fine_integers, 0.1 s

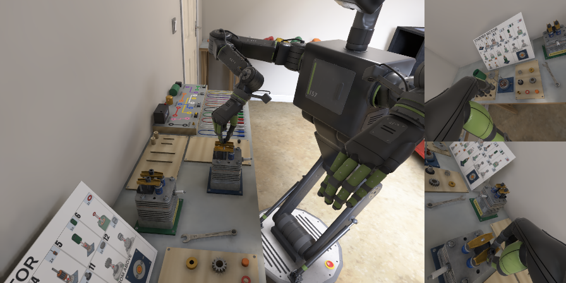R 425 -95 177, 1 1 -100, 99 10 1, 1, tips 15 35 124, 16 58 126, 6 44 63, -10 41 57, -22 41 52. L 405 344 339, 0 0 -100, -100 0 0, 96, tips 15 12 123, 21 -106 124, 4 -106 125, -13 -107 122, -28 -104 102. Base. Camera 780 530 652, -36 -74 -56, -90 43 2
42468,-9483,17677,21040,23279,264,149,1465,3481,12384,1595,5839,12629,636,4420,6349,-1006,4092,5666,-2164,4100,5166,40487,34401,33915,22203,-22186,-9,9600,1500,1200,12308,2112,-10566,12424,399,-10620,12530,-1256,-10690,12154,-2816,-10436,10223,0,0,0

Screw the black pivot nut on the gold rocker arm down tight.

42379,-9444,17676,25618,17869,126,0,1667,4694,11940,1868,4090,11972,635,4500,6297,-994,4254,5609,-2149,4173,5101,40495,34446,33896,22196,-22181,-2,9600,1500,1196,12309,2112,-10565,12424,398,-10618,12530,-1256,-10691,12154,-2816,-10435,10223,-10,3,2
